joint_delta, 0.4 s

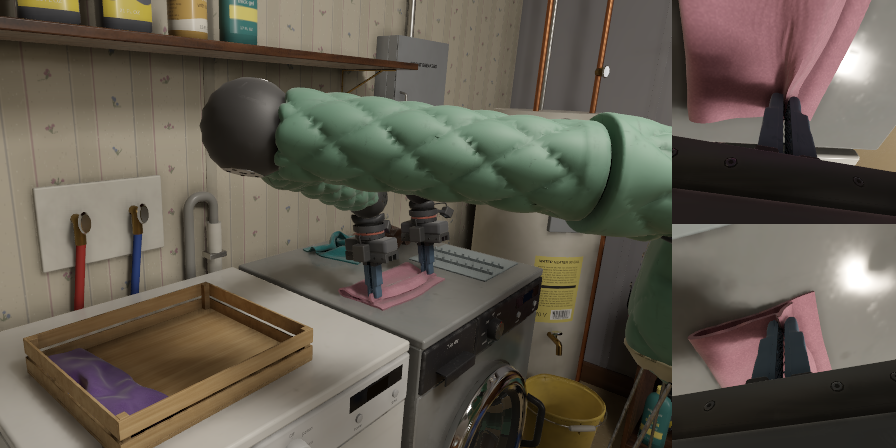R joints 90 39 -103 114 -86 81 -17, 648 -97 25, -18 0 -98, -98 -1 18, 4. L joints 99 39 -114 114 98 -73 -19, 647 118 25, -17 0 -98, -98 -1 17, 4. Torso joints 654. Base. Camera 36 944 449, 64 -72 -26, -74 -67 4

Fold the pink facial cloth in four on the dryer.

R506500497500505500499501 L502501502500503497500501 T496 B500500500
